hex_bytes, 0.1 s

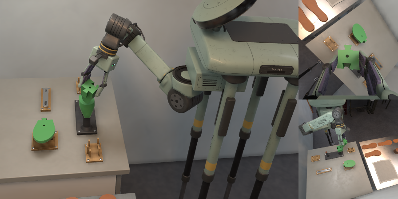R -129 836 1217, -33 93 -13, -83 -23 50, 54. Base. Camera 1072, 5 58 81, 100 -9 0

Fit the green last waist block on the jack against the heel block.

77D8787FD80A7FA70DA06800800800
